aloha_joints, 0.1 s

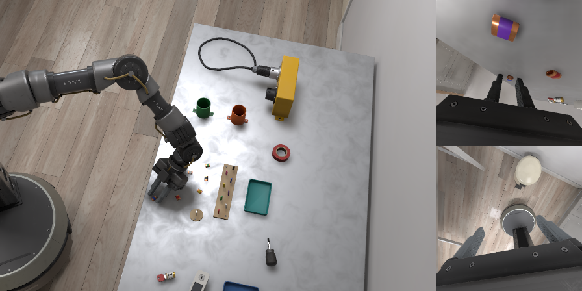R joints 146 -12 -131 97 -28 48 -155, 456 36 275, 0 0 -100, 0 -100 0, 110. L joints -41 97 -2 75 -28 58 29, 367 608 16, 27 -67 -69, 93 37 0, 28. Torso joints 674. Camera 1026 443 1559, -43 25 -87, 40 92 6
[-0.715, 1.687, -0.038, 1.314, -0.482, 1.018, 0.498, 0.26, 2.541, -0.202, -2.294, 1.690, -0.489, 0.838, -2.699, 1.00, 0.674]

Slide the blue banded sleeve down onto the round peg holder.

[-0.720, 1.688, -0.036, 1.312, -0.479, 1.019, 0.500, 0.26, 2.541, -0.202, -2.294, 1.690, -0.489, 0.838, -2.699, 1.00, 0.674]
